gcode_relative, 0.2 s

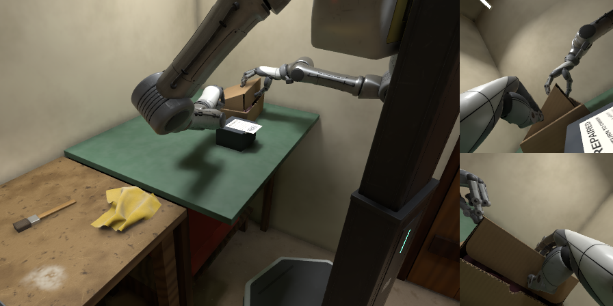R 588 -188 927, 46 22 -86, 78 37 51, 53, tips 15 27 133, 25 96 136, 6 97 135, -11 103 132. L 558 3 923, 41 -71 -57, -29 49 -82, 0, tips 18 -45 135, 18 -55 136, 7 -48 71, -11 -45 63. Base. Camera -305 725 1350, 65 -58 -50, -65 -76 3

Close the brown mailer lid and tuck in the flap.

T1 G91 G1 X-0.5 Y-0.1 Z-3.3 A0.6 B-0.9 C0.0 S37.8
